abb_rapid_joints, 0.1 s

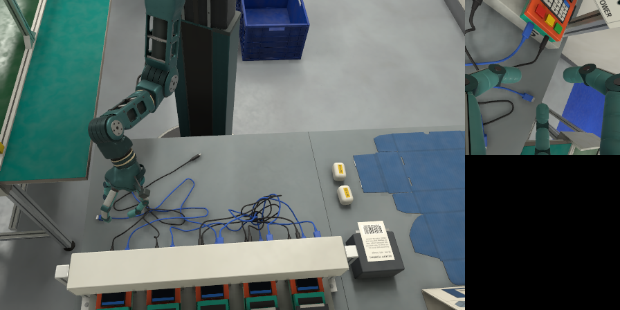R joints 2 13 101 30 -97 57, 561 32 131, 62 -8 -78, 35 -86 37, 59, tips 0 -38 146, 33 19 147, -33 19 147. Torso joints 735. Base. Camera 838 427 1086, -50 -15 -85, -35 94 4
MoveAbsJ [1.6,12.7,100.8,30.1,-96.6,57.0], vmax, fine, tool0;
g_MoveTo 59.2;
Set_thumb [0.0,-38.1,146.0];
Set_index [32.7,18.9,146.5];
Set_middle [-32.7,18.9,146.6];
Set_torso [735.2];
Set_base [0.0,0.0,0.0];

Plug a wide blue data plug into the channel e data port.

MoveAbsJ [-0.8,11.2,101.6,26.0,-92.3,67.0], vmax, fine, tool0;
g_MoveTo 64.2;
Set_thumb [0.0,-39.8,145.8];
Set_index [35.5,20.1,146.7];
Set_middle [-35.1,20.4,146.8];
